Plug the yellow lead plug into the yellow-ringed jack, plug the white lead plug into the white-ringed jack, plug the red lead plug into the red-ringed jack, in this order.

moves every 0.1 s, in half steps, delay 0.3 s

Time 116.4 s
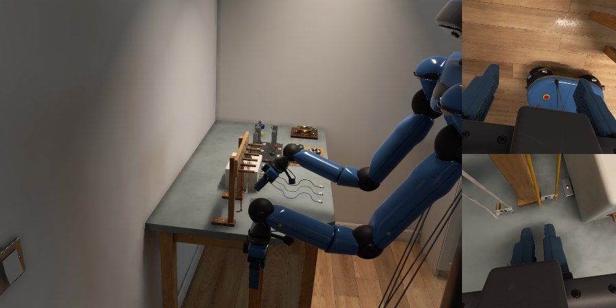C522 R529711668443580516526500597016e634676626 L521713519500600500525500597094e599673511

R493502504
R483504511
R474504515
R469504515
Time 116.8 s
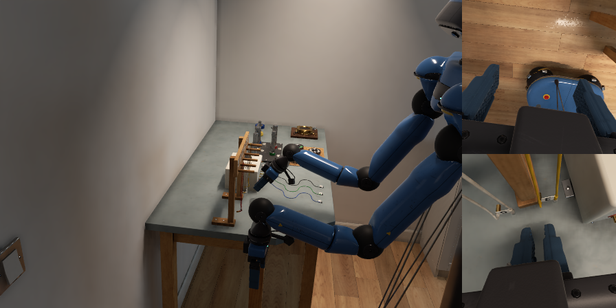C522 R529711668442580515525500597016e634676627 L521713519500600500525500597094e599673510

R470504513
R475502509
R482502505
R488500503
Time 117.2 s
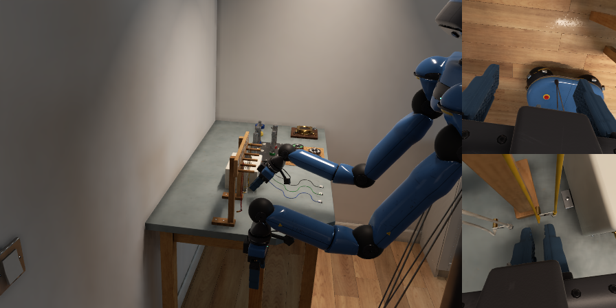C522 R523712671442580515525500597016e630673629 L521713519500600500525500597094e599673510

hold
hold
R500500500500500500485
hold
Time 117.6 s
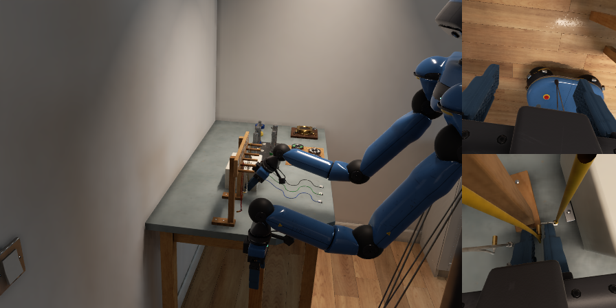C522 R519713672442580515525500597016e626671631 L521713519500600500525500597094e599673510

hold
hold
hold
hold
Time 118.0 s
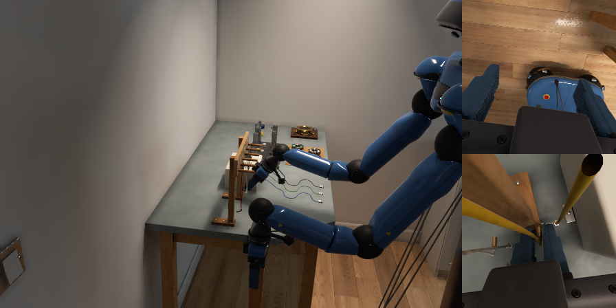C522 R519713672442580515525500597016e625671631 L521713519500600500525500597094e599673510

hold
hold
hold
R522488497503500501500
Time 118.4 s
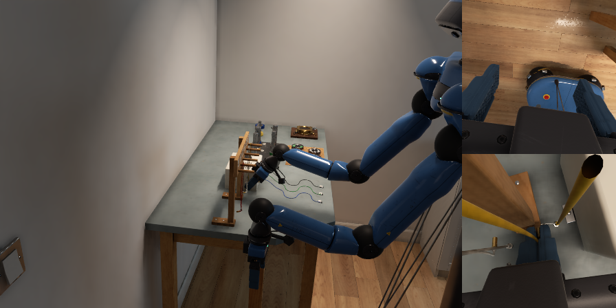C522 R519713672442580515525500597005e625671631 L521713519500600500525500597094e599673510

R546476494507502503500
R569466493512502504500
R585454494518502505500
R593446499526504507500
